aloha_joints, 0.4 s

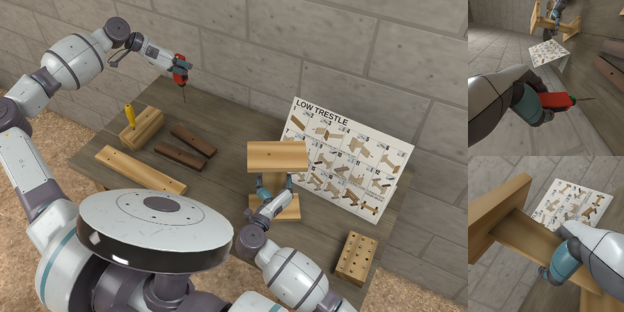R joints 64 31 -73 125 137 78 -13, 664 55 152, 75 66 -1, 66 -75 -1, 25, tips 22 29 150, 30 82 151, 7 67 151. L joints 142 73 -109 80 140 -57 -117, 816 511 322, 70 -7 -71, 10 100 0, 35, tips 22 -29 153, 30 -84 154, 6 -85 154. Torso joints 409. Base. Camera -73 -300 1222, 53 36 -77, 51 -86 -4
[2.476, 1.267, -1.906, 1.405, 2.452, -0.997, -2.041, 0.29, 0.022, -0.029, 0.153, 0.030, -0.084, 0.154, 0.006, -0.085, 0.154, 1.124, 0.547, -1.272, 2.190, 2.389, 1.359, -0.221, 0.21, 0.022, 0.029, 0.150, 0.030, 0.082, 0.151, 0.007, 0.067, 0.151, 0.409, 0.000, 0.000, 0.000]

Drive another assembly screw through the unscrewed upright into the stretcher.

[2.540, 1.186, -1.964, 1.541, 2.355, -0.811, -1.817, 0.17, 0.028, -0.080, 0.132, 0.029, -0.051, 0.142, 0.007, -0.066, 0.147, 1.126, 0.549, -1.273, 2.191, 2.389, 1.359, -0.225, 0.08, 0.026, 0.072, 0.134, 0.030, 0.065, 0.148, 0.007, 0.058, 0.147, 0.408, 0.000, 0.000, 0.000]
